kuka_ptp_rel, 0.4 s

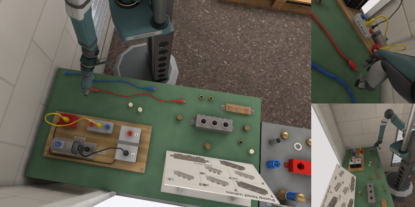R joints -48 39 133 -31 -24, 362 336 24, 24 -10 -97, 39 92 0, 13, tips 17 27 107, 18 67 108, 6 44 74. Torso joints 700. Base. Camera 127 849 1174, -7 -29 -96, -97 23 1

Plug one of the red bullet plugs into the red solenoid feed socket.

PTP_REL {A1 -2.71, A2 2.60, A3 -0.12, A4 -2.85, A5 -1.30}
